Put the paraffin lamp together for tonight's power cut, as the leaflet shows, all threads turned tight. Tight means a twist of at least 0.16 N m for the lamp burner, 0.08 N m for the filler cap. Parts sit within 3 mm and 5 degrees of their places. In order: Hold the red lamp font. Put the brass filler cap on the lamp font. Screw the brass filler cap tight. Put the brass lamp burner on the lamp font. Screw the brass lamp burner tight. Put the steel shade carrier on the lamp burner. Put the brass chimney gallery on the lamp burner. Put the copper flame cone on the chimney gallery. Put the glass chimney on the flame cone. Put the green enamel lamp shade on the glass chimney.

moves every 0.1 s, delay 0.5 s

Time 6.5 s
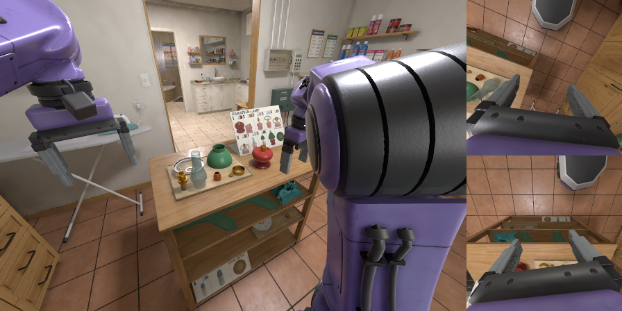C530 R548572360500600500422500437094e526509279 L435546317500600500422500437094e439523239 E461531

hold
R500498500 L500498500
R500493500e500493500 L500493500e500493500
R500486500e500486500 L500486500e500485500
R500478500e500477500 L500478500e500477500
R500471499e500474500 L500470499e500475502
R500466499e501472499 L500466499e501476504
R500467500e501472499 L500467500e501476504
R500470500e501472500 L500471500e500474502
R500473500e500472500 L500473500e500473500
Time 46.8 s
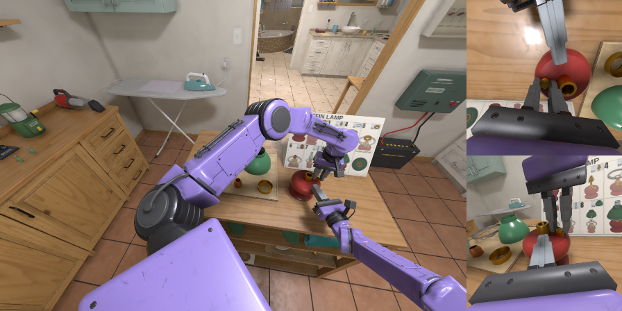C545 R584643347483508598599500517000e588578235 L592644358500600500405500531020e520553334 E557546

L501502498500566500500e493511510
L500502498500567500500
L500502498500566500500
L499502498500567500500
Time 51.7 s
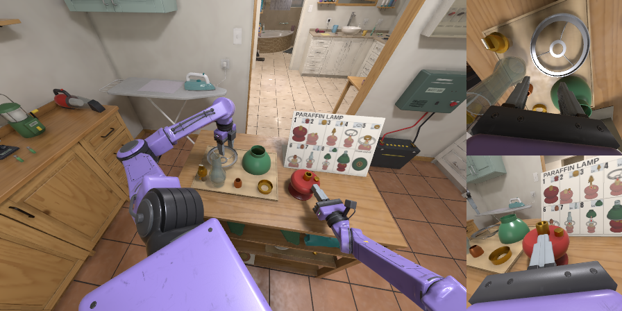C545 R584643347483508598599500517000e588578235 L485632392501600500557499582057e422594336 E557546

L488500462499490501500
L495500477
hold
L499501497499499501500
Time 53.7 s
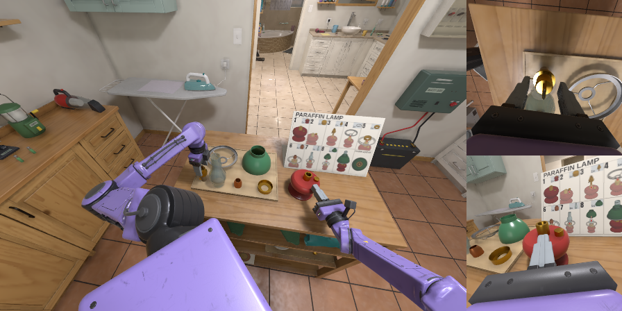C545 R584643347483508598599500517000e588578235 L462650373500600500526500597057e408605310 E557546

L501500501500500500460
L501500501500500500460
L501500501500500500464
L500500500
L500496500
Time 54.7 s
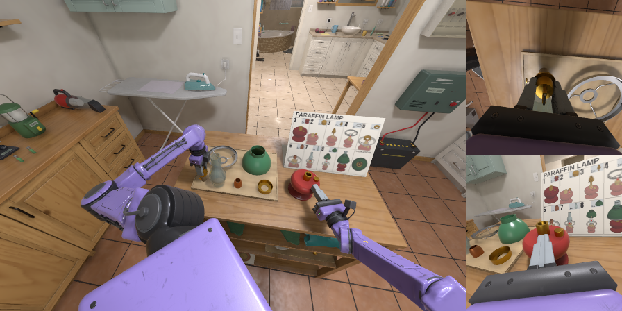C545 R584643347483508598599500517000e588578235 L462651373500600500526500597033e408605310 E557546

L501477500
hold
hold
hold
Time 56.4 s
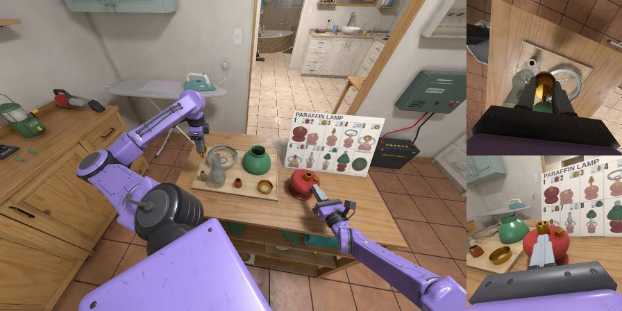C545 R584643347483507598599500517000e588579235 L464619387500600500489500599033e412583329 E557546

L566505481500467500500
L566507479500467500500
L566508479500468500500
L566508479500468500500
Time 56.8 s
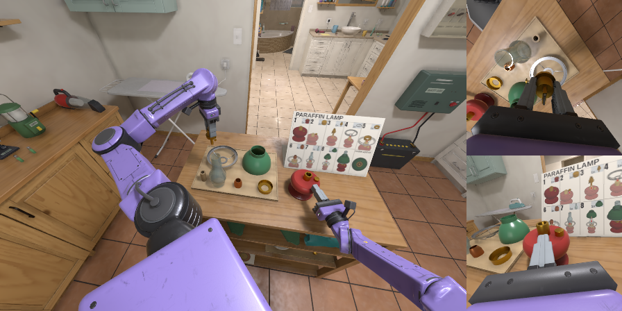C545 R584643347483507598599500517000e588579235 L480609392500600500444500583033e421575340 E557546

L566507479500468499500
L565507479501468499500
L566507479501468499500
L566507479500468499500
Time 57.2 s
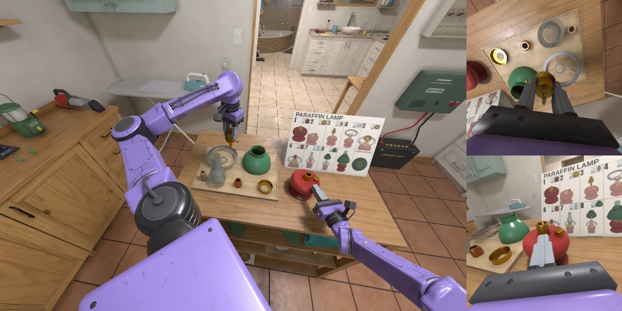C545 R584643347483507598599500517000e588579235 L502610386499600500417500555033e432573348 E557546

L566507479500468499500
L566507479500468499500
L565507480501468500500
L565507480501468500500
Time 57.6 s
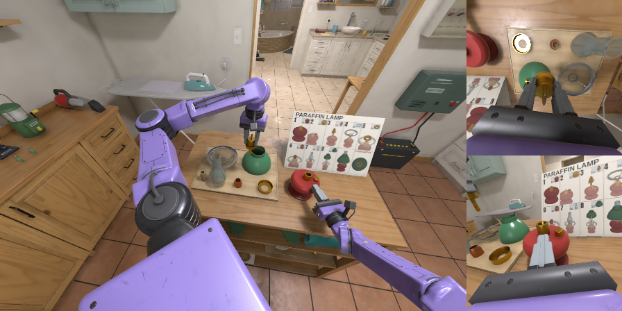C545 R584643347483507598599500517000e588579235 L523613379499600500402500522033e447572355 E557546

L566506480501468499500e561496497
L565507480500468499500
L562507481500470499500
L556507483500473499500
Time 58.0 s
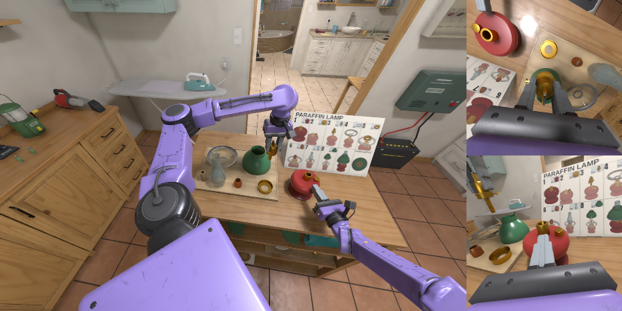C545 R584643347483507598599500517000e588579235 L545615371500600499401499485033e466570358 E557546

L545504487501478499500
L532503491501484499500e530490488
L518501497
hold
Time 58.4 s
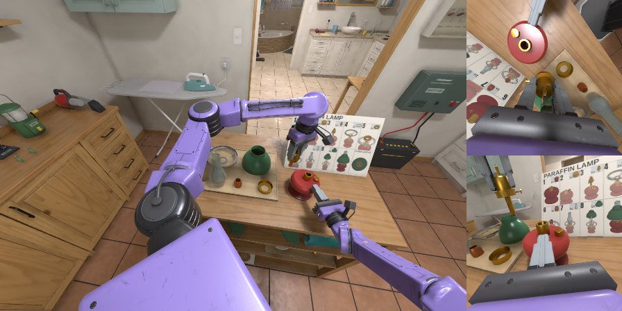C545 R584643347483507598599500517000e588579235 L566618364499600499413499451033e486568357 E557546

hold
L501500502500499500500
hold
hold
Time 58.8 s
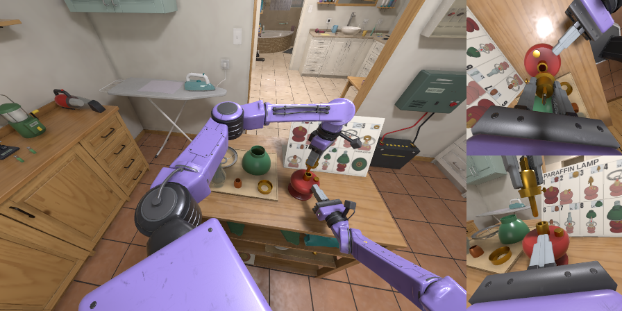C545 R584643347483507598599500517000e588579235 L580619360499600500428499431033e498565352 E557546

hold
hold
hold
L501501502
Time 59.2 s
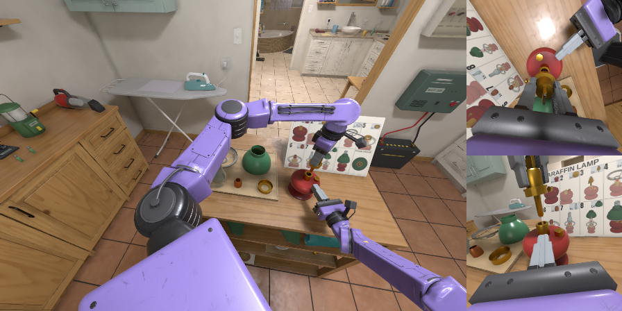C545 R584643347483507598599500517000e588578235 L582618360500600500429500430033e499564352 E557546

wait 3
L499509501
L497519500e496501502
L497532500e497504502
L498538501e499509502
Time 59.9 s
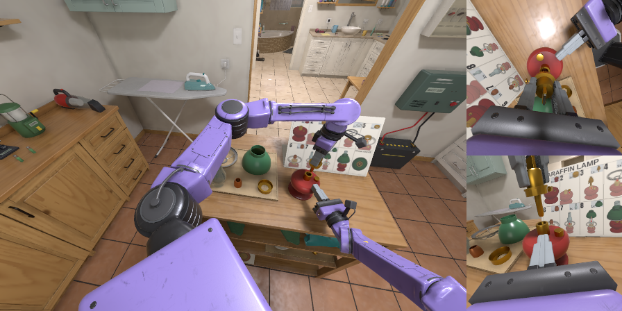C545 R584643347483507598599500517000e588578235 L582619360500600500429500429033e499564352 E557546

L499536501
L500529501
L501520501
L501516501
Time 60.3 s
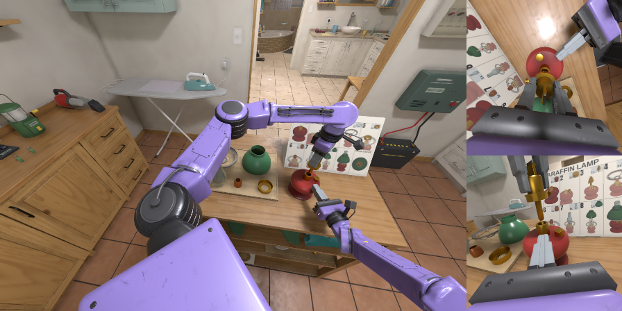C545 R584643347483507598599500517000e588579235 L581624360500600500429500429033e498565352 E557546

L501510501
hold
hold
hold
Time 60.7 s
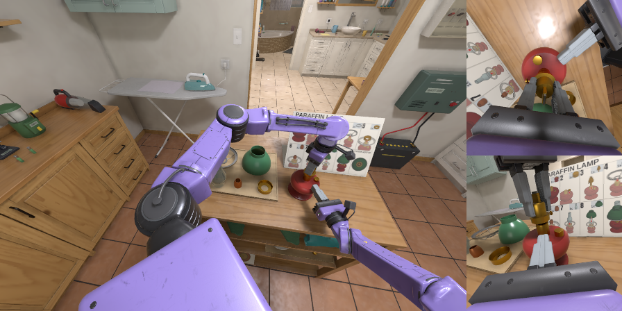C545 R584644347483507598599500517000e588579235 L581635360500600500429500429033e498569353 E557546

hold
L500503500500514500500
L500503500500529500500e498506501
L500503500500549500500
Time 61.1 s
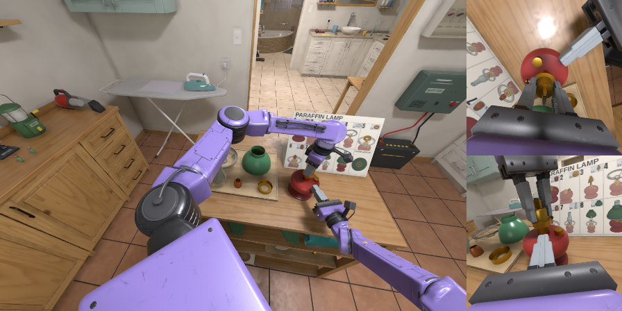C545 R584644347483507598599500517000e588579236 L581636360500600500429500429033e499570353 E557546

L500503500500563500500e497514502
L500503500500572500500
L500503500500576500500e498514502
L500503500500577500500
L500503500500578500500e499515500
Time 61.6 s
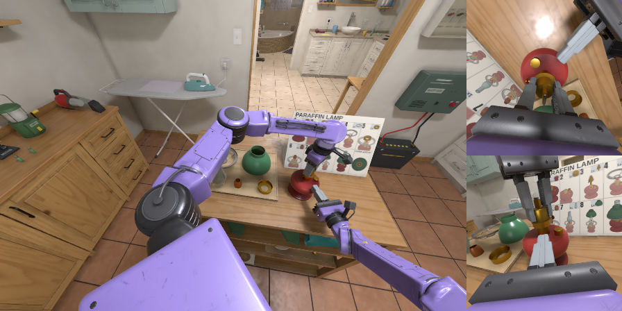C545 R584644347483508598599500517000e588579235 L581636360500600500414500450033e498571353 E557546

L500503500500578500500
L499503500500578500500e500516500
L499503500500577500500
L499503501500577500500e499513500
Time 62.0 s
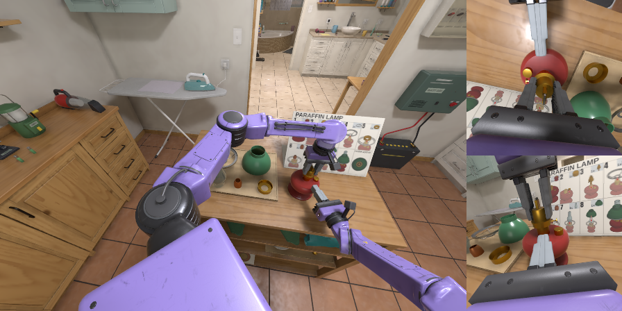C545 R584643347483507598599500517000e588578235 L581636360500600500405500530033e498574353 E557546

L499503501500577500500
L499503501500578500500e501514499
L499503501500578500500
L499503501500577500500e500515498
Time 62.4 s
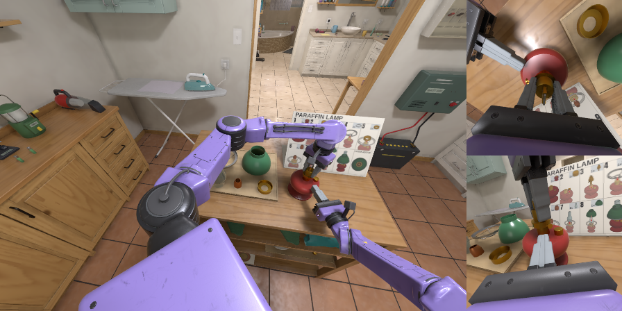C545 R584644347483508598599500517000e588579236 L581637360500600500462500593033e497579353 E557546

L499503501500577500500
L499503501500577500500e500513498
L499503501500577500500
L500503502500577500500e501511498
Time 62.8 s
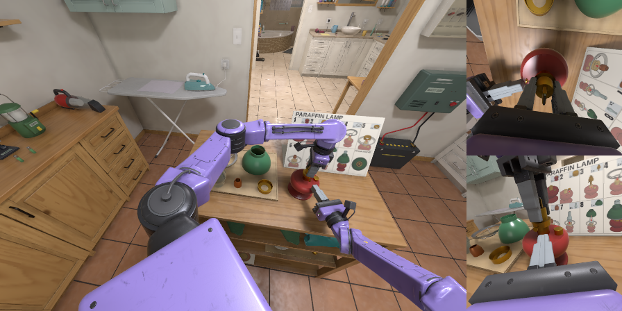C545 R584644347483508598599500517000e588579236 L581636360500600500548500588033e497582353 E557546

L500503502500577500500
L500503502500578500500e501513497
L500503502500578500500
L500503502500578500500e501514496
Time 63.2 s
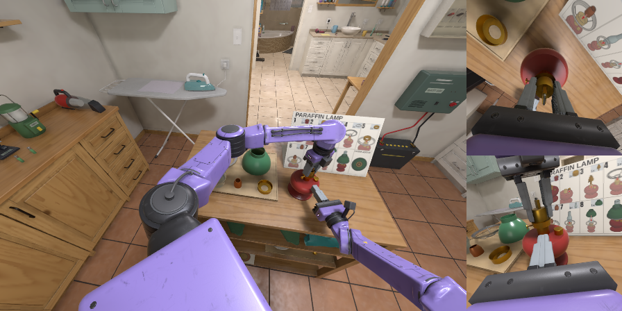C545 R584644347483508598599500517000e588579236 L581637360500600500598500520033e498586352 E557546

L500503502500577500500
L500503501500577500500e501513496
L500503501500577500500
L500503501500574500500e501512496
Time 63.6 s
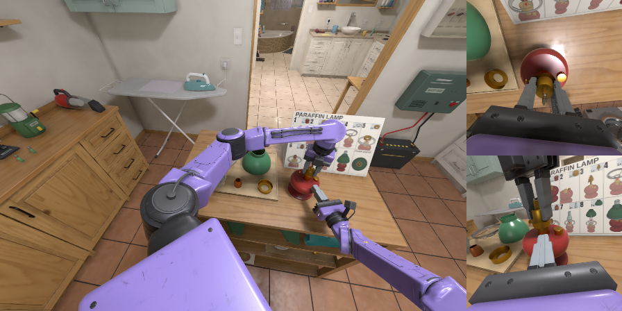C545 R584644347483508598599500517000e588579236 L581636360500600500578500437033e498589352 E557546

L500503501500559500500
L501502501500542500500
L501502500500528500500e505521490
L502501499500523500500e513541476
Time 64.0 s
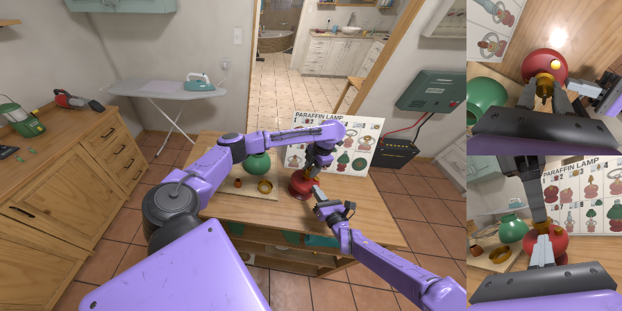C545 R584644347483508598599500517000e588579235 L581636360500600500512500401033e498592351 E557546

L501502500500516500500e515546471
hold
L500503500
hold
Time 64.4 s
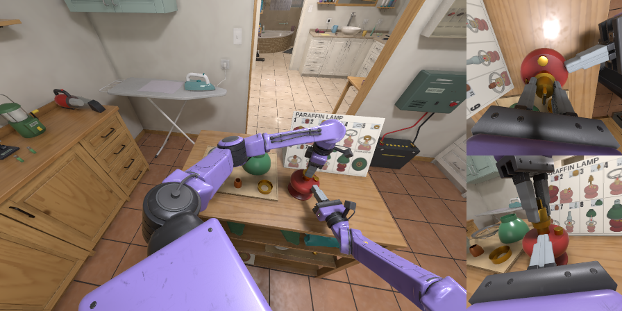C545 R584644347483508598599500517000e588579235 L581636360500600500447500415033e499595349 E557546

hold
L500503500500500500510
L500503500500500500509
hold
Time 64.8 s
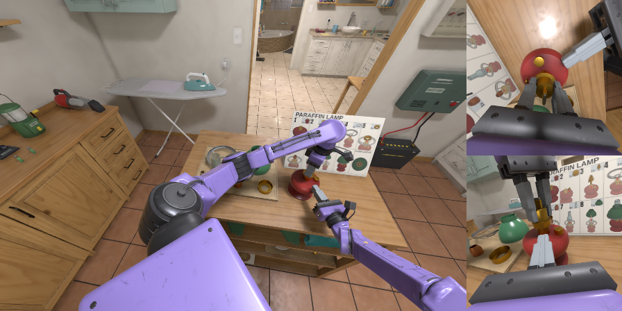C545 R584644347483508598599500517000e588579235 L581636360500600500436500423033e503606342 E557546

L500500501500491500500e497495505
L500500501500478500500e493485512
L501500501500459500500e489471520
L501500501500442500500e488463522
